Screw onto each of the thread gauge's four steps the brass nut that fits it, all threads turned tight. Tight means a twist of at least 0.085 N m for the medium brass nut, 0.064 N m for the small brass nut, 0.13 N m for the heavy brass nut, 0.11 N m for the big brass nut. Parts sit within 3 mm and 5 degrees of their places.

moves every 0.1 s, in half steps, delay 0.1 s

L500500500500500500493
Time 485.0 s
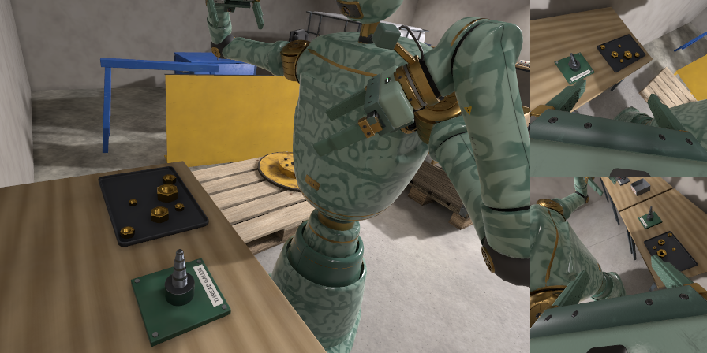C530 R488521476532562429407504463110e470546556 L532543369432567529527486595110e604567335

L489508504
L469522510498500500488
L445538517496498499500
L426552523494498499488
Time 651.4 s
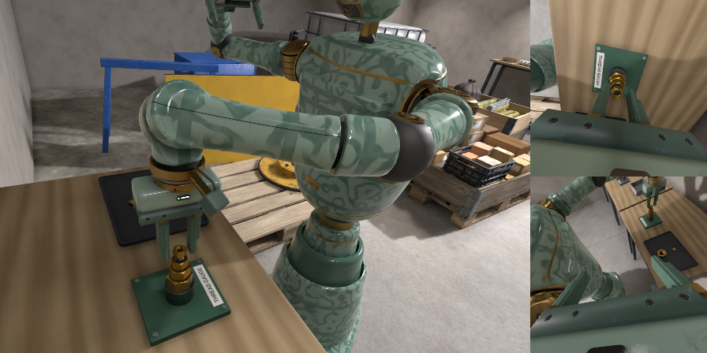C530 R488521476532562429407504463110e470546556 L480588342500600500425500434030e552538347

L502498502500384502500
L500500500500384502500
L502500500500392500500
L500498500500422500500
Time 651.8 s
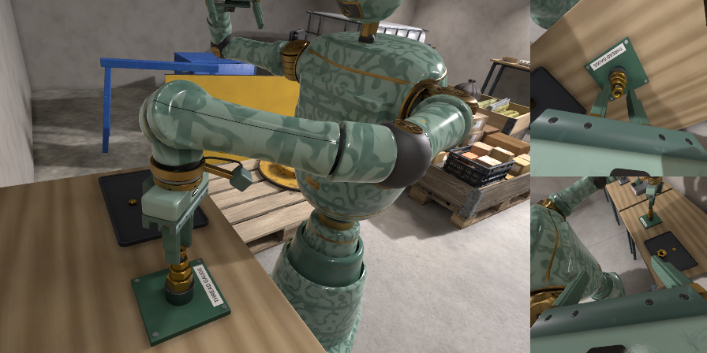C530 R488521476532562429407504463110e470546556 L480588342500600500497500400030e552541347

L500496500500454500482
L502496500500482500500
L502498498500500502500
L500498498500524502500
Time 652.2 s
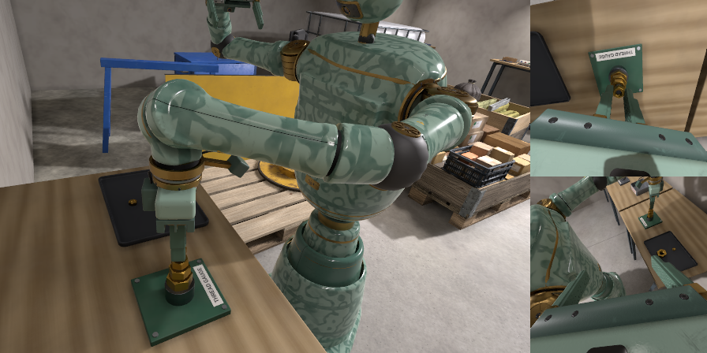C530 R488521476532562429407504463110e470546556 L480588342500600501517501401020e552542347

L500498498500548500500
L500498498500578498490
L500496498498602500500
L501496496500612500500e502492498
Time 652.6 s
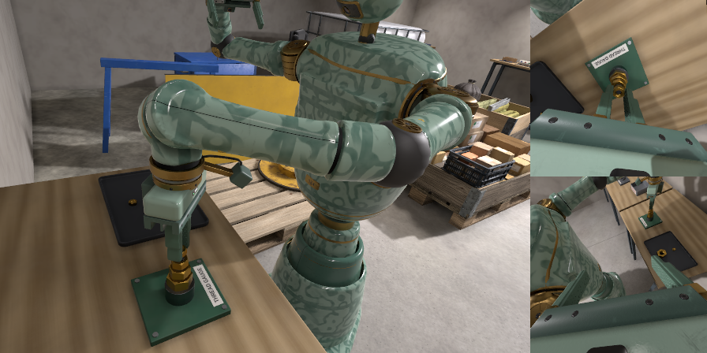C530 R488521476532562428407504462110e470546556 L480588343500600501466501406020e552540347

L501496496500614500500
L501496496500618500500
L499496496500618500500
L499496496500616500500
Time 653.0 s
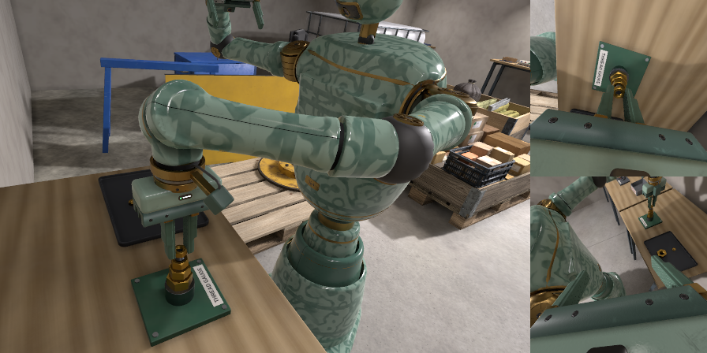C530 R488521476532562428407504463110e470546556 L480588343501600501408501462019e552538347

L499496496498616500500
L499496496498616500500
L499496496500618500500
L499496496500618500500
